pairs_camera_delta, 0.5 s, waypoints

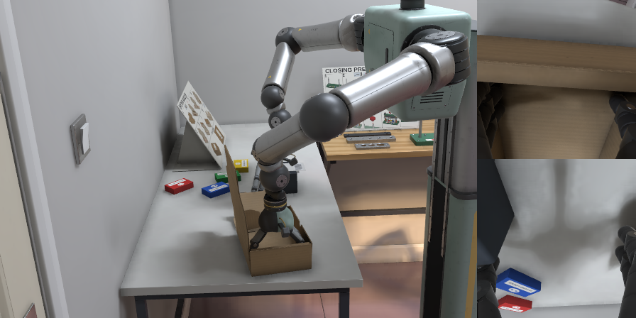R 66 89 1897, -29 90 32, 2 34 -94, 126, tips 0 -76 145, 23 74 146, 0 74 146, -23 84 142. L 104 260 1540, 5 93 38, -99 11 -12, 122, tips 0 70 145, 23 -69 146, 0 -69 147, -23 -69 147. Base. Camera 1598, -6 -94 -34

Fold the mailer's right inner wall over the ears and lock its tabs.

R: position x=-1 y=+0 z=+0 rotation rx=+0.0 ry=-0.1 rz=-0.1 thumb thumb_x=+0 thumb_y=+0 thumb_z=+0 index index_x=+0 index_y=+0 index_z=+0 middle middle_x=+0 middle_y=+0 middle_z=+0 ring ring_x=+0 ring_y=-8 ring_z=+4 | L: position x=+1 y=+10 z=+4 rotation rx=+0.7 ry=-0.3 rz=+0.4 grip=+4 thumb thumb_x=+0 thumb_y=+9 thumb_z=-3 index index_x=+0 index_y=-1 index_z=+1 middle middle_x=+0 middle_y=-3 middle_z=-1 ring ring_x=+0 ring_y=+1 ring_z=+0 | base forward=+0 left=+0 turn_left=+0.0
